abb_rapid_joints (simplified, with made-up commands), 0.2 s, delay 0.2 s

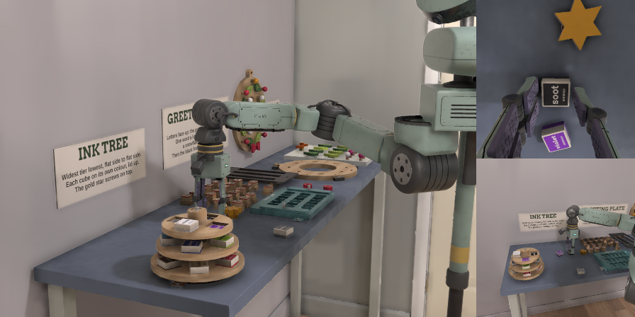R joints 62 99 -82 102 -80 96 -33, 715 -85 34, 0 0 -100, -96 26 0, 42. Torso joints 561. Camera 445 1316 450, 14 -97 -19, -99 -14 0
MoveAbsJ [61.8,98.6,-82.2,102.2,-79.8,95.7,-33.2], v10, fine, tool0;
g_MoveTo 41.6;
Set_torso [560.6];

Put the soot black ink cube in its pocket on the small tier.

MoveAbsJ [61.9,98.4,-82.5,102.4,-80.1,95.4,-32.8], v10, fine, tool0;
